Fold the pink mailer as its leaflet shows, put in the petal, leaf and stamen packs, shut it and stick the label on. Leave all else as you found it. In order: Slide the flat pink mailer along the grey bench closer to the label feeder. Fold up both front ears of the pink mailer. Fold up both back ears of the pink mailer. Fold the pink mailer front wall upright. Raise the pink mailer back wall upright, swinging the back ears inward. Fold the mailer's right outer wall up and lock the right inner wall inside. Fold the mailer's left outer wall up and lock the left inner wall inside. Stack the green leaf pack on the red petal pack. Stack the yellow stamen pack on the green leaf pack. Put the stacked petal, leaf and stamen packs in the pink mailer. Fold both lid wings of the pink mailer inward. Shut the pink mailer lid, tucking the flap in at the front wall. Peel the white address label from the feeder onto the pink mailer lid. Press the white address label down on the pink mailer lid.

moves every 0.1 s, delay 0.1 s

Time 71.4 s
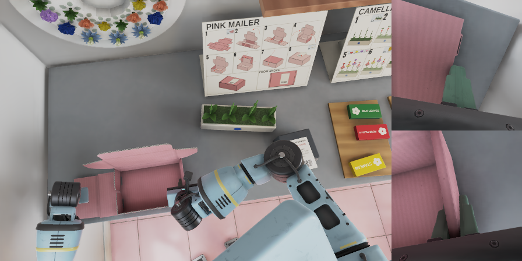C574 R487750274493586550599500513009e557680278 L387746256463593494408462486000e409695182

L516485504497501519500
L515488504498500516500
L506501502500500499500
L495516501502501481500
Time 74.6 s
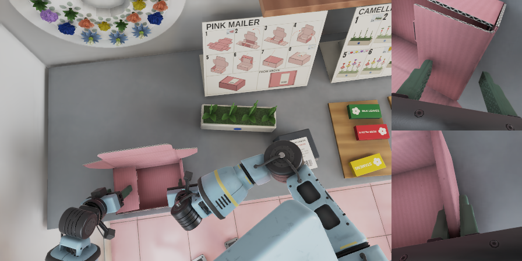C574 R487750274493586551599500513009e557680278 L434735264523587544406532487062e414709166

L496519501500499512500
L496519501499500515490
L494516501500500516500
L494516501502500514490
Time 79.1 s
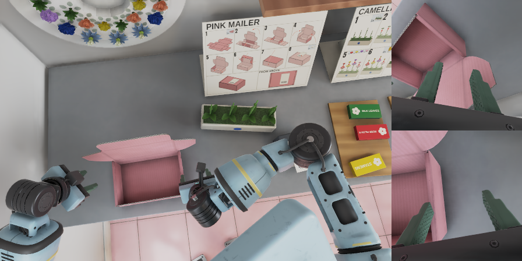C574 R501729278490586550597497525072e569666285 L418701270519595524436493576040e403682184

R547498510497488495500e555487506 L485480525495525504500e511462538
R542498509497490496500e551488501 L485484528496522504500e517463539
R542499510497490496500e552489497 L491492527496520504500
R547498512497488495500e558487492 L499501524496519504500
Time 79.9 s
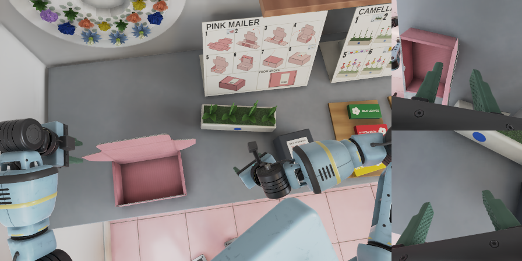C574 R543727287485592536580490559072e620654282 L413693287518598502486500599040e417659213

R552497511497487495500e555494463
R552497512497487495500
R552498512496487494500 L500502500
R552498512496487494500
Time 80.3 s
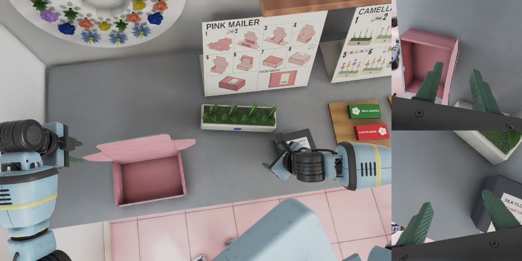C574 R566725292485595529566488574072e645652265 L413694287517598502485500599040e417659212

R552497512497487495500
R553497513497487495500
R553497513497486495500
R553497512496486495500
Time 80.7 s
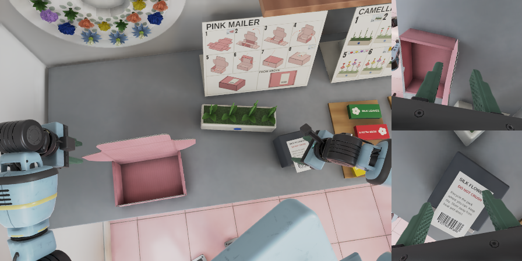C574 R590724297486597521550488586072e659653247 L413694287517598503485500599040e417659212

R552497512496487494500e511506474
R552497512497487494500
R552497512497486495500
R553497512496487495500
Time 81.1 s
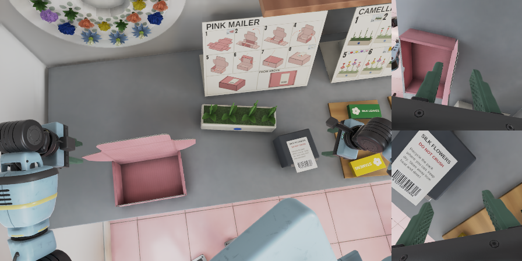C574 R613722302490599514531490595072e665656235 L413694287517598503485500599040e417660212

R553497512496487495500
R552496513497487495500e500502496
R553496513497487495500e500502499
R552496513497487495500e499500503
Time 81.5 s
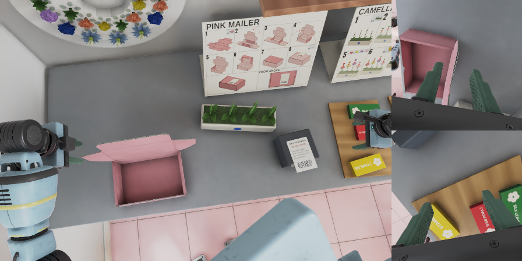C574 R636720307494600507511494599072e666656232 L413694287517598503485500599040e417659212

R549497512497487495500
R541498510497489496500
R528498507498493497500
R512499503
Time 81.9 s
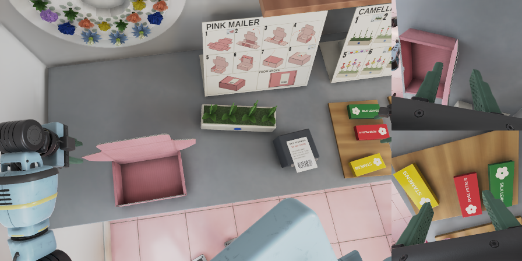C574 R656719311499600502493498600072e665655234 L413694287517598503485500599040e417659212

hold
R500500500
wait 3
R501500500 L500500501
hold
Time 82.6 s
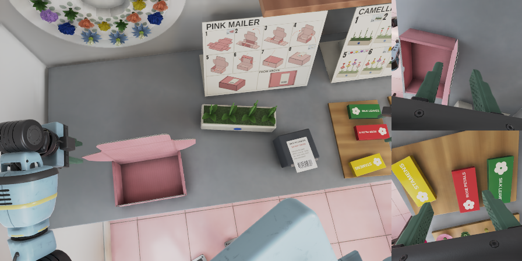C574 R658719312500600502492498600072e665655235 L413694287517598503485500599040e417659212

hold
L500501500
hold
R500501501
R499504509
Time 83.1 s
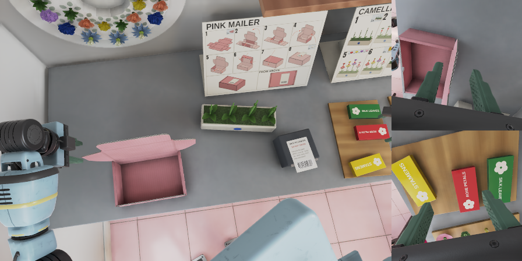C574 R658719312500600502492498600072e665655235 L413694287517598503485500599040e417659213

R498509518500501500500
R495514528499502500500
R494517536499503500500
R494518539499503500500
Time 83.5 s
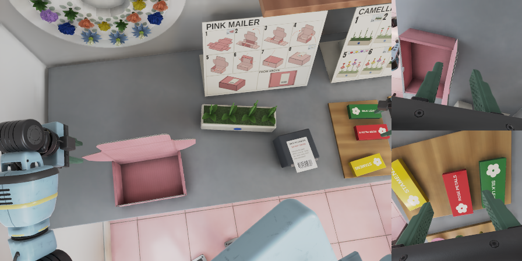C574 R658722319500600501494499600072e662654243 L413694287517598503485500599040e417659213

R494519537499503500500
R495516531500503500500
R497512524500502500500
R498506514500501500500
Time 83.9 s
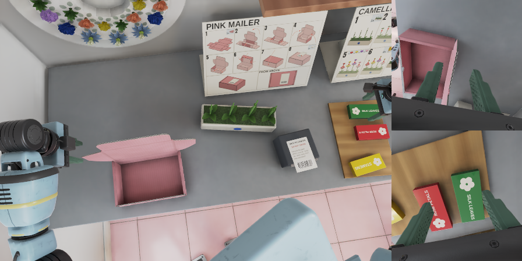C574 R656730335500600500499500600072e649654261 L413694287517598502485500599040e417659213

R499502505
hold
hold
R501510499e497499503
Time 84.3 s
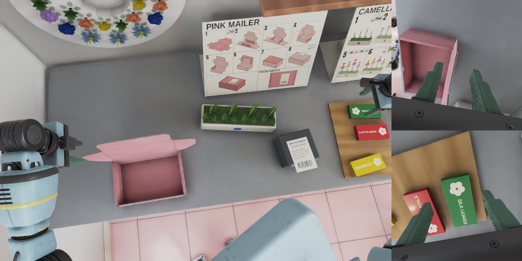C574 R655731339500600500500500600072e644655266 L413694287517598503485500599040e417659213

R501522500e493505506
R501532500
R502538499
R502533499
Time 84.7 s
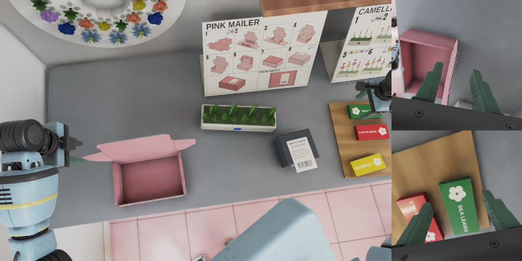C574 R656740339500600500500500600072e642658268 L413694287517598502485500599040e417660213

R501525500
R500516500
R500508500
R500504500
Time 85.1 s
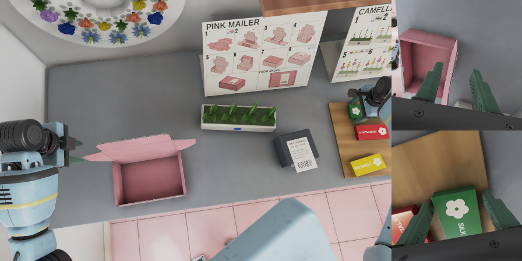C574 R656751339500600501500499600072e637665271 L413694287517598503485500599040e417660213

R500504500499499500481
hold
R500504499498500500500
R500503498498500500494
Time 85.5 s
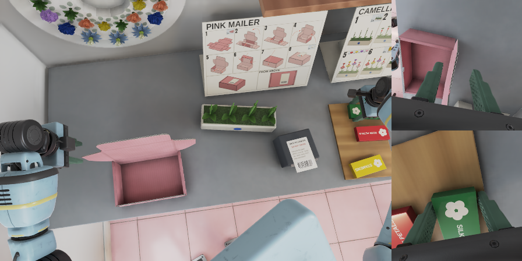C574 R656751339500600502499498600057e637665271 L412694287517598503485500599040e417660213

hold
hold
R500491498
R501479496
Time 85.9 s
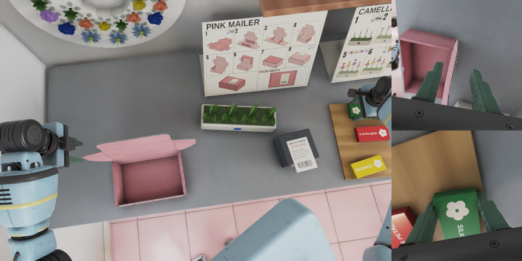C574 R656751339500600501499499600056e637666271 L412694287517598502485500599040e417660213

R503477486500499500500
R504483473501498500500
R505489464501498500500
R505495460500498500500
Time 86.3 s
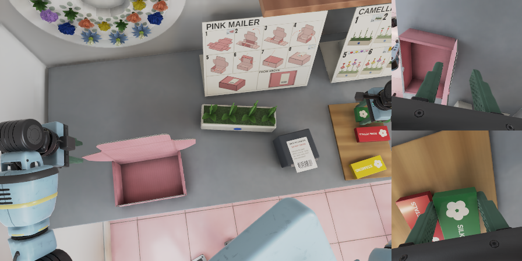C574 R657743331500600501497499600055e647658262 L413694287517598503485500599040e417660213

R504501465
R502505477
R501510487
R501514495499499500515
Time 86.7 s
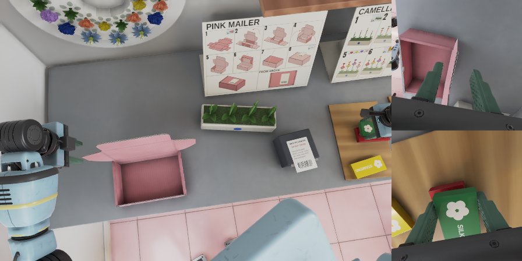C574 R659744318500600500496500600055e658655249 L413694287517598503485500599040e417660213

R500512499
R500505500500500500500
hold
hold
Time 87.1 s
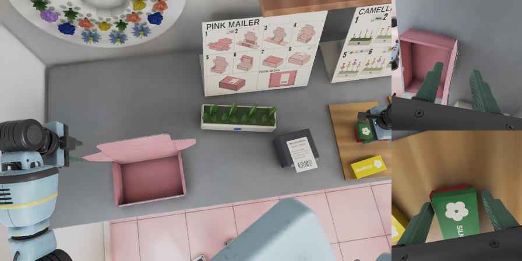C574 R659748317500600500495500600070e658656249 L413694287517598503485500599040e417660213

hold
R500490500
R500479498500499500500
R500476485501497500500
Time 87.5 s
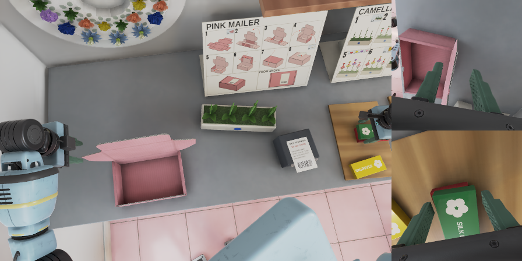C574 R659745317500600500495500600070e658656248 L413694287517598502485500599040e417660213

R501479471500494500500
R501483462500492500500e519501457 Le500499500
R500487459500491500500e516503454
R499489459500491500500e513502456
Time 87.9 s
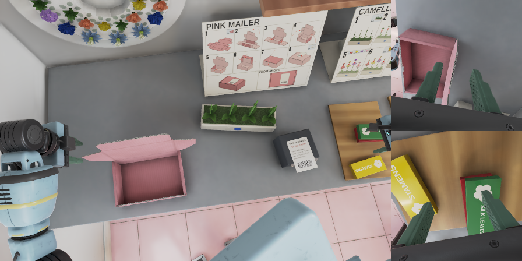C574 R659736303500600501486499599070e665655234 L413694287517598503485500599040e417659213

R500489460499492500500e510500458
R500490467499493500500
R500493475500494500500
R500497487
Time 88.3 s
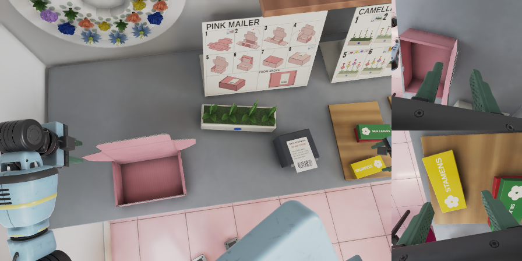C574 R658732287501600500474500596070e670655216 L413694287517598503485500599040e418658213

R500499496
hold
hold
R500510499
R500522498
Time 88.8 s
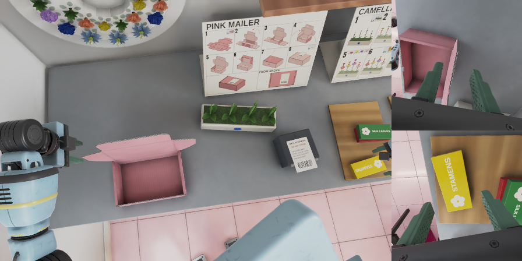C574 R658731285500600501472500596070e670655212 L413694287517598502485500599040e417659213

R500532497499500501500
R499536496e498506511
R499532498
R500525499
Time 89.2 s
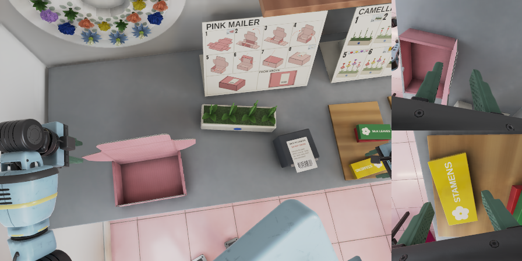C574 R658744284500600499472501596070e670655216 L413694287517598503485500599040e417659213

R500514500
R500508499
R500503500
hold
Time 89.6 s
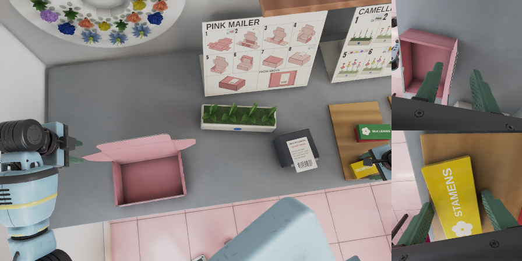C574 R658752284500600500472500596070e669656219 L413694287517598503485500599040e417660213

R500500500
R500500500500500500482
hold
hold
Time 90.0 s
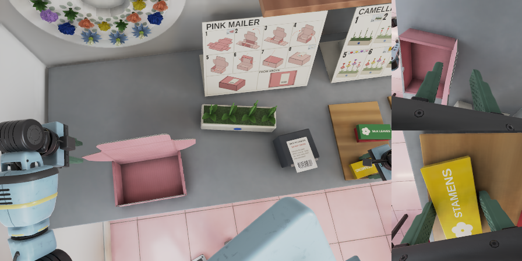C574 R658752284500600500472500596057e669656219 L413694287517598503485500599040e417660213

hold
hold
R500500500500499500497
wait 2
R500486500
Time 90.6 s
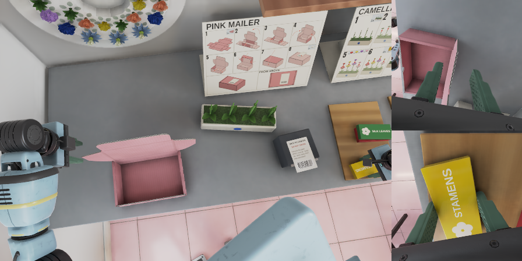C574 R658752284500600500472500596055e669656219 L413694287517598503485500599040e417660213

R501472502501501500500
R504468512500503500500
R507472525500505500500
R511484539500508500500
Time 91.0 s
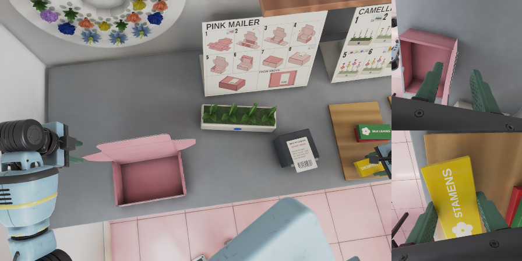C574 R659742286500600500474500596055e670655217 L413694287517598503485500599040e417660213

R513496548500510500500
R514500551500510500500
R513501548500510499500
R510504537500508499500
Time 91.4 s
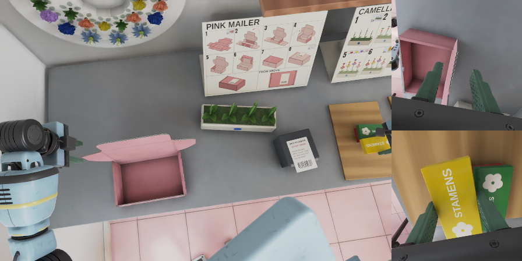C574 R665738305499600500487500599055e666655233 L413694287517598502485500599040e417660213

R507508525500505500500
R505512512
R502515503500501500515
R500510500e496499505
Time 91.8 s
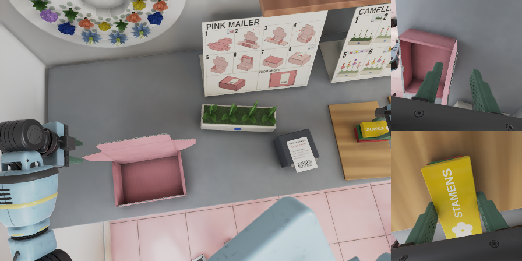C574 R668741317500600500495500600055e659656247 L413694287517598502485500599040e417660213

R500503500e499498503
Re500498501
R501502499
R504507500
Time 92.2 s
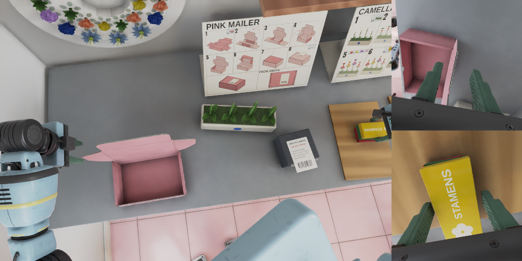C574 R669743317500600500496500600070e658655249 L413694287517598502485500599040e417659213

R509514500
R511517501
R510517501
R508515499
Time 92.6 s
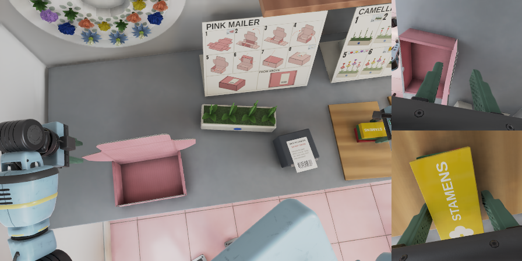C574 R671748318500600500496500600071e656657252 L413694287517598503485500599040e417659213

R503510500
R500503500500500500500
R500503499499500500482
hold
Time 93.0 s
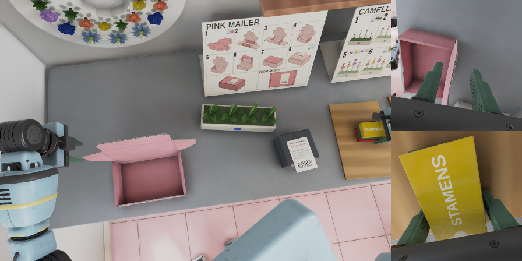C574 R673751318500600501496499600070e655658253 L412694287517598503485500599040e417659213

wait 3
R500503499499500500494
hold
hold
R500488499
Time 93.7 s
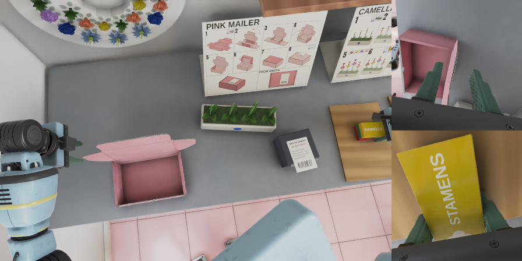C574 R674751318500600501496499600056e655658253 L412694287517598503485500599040e417659213

R498473498
R487462497500504500500
R474459495500508499500
R465462492500510499500
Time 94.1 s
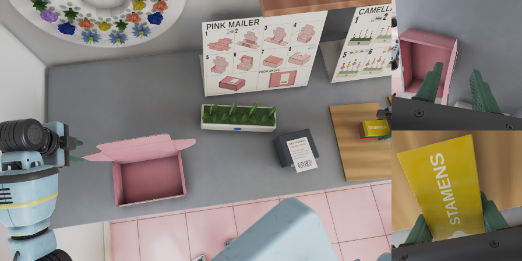C574 R671742317500600500498500600056e659655248 L413694287517598502485500599040e417659213

R460468490500511499500
R457475486500512500500
R455481483500511500500e505502486
R454489479500510500500e504503488
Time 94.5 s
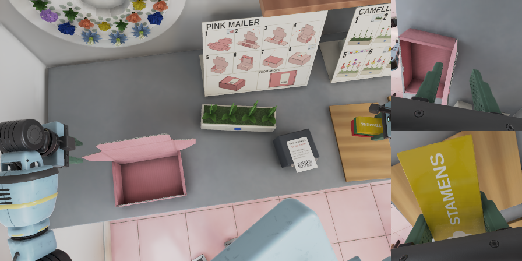C574 R654728312501600500515500599056e664653239 L413694287517598502485500599040e417659213

R453495476500509501500e502502491
R453498475500509501500e502500493
R453501474500509501500e500501499
R454501474500508500500
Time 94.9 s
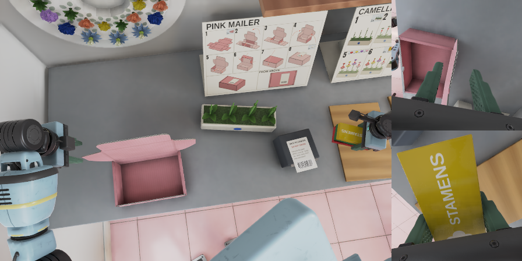C574 R633724303500600501529499596056e665654234 L413694287517598503485500599040e417659213

R453500475500508500500
R453500475500509501500
R453501475500509501500
R453500476500508501500
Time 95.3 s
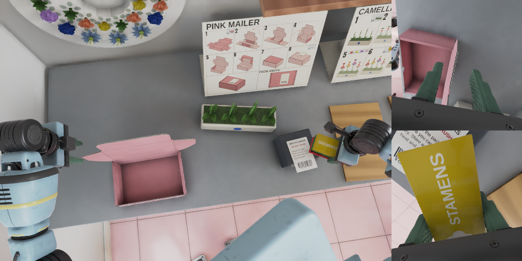C574 R612725292501600501541499591056e664654237 L413694287517598502485500599040e417659213

R452500477500509501500
R451500480500509501500
R451500482500509501500
R451500483500509500500e470497541
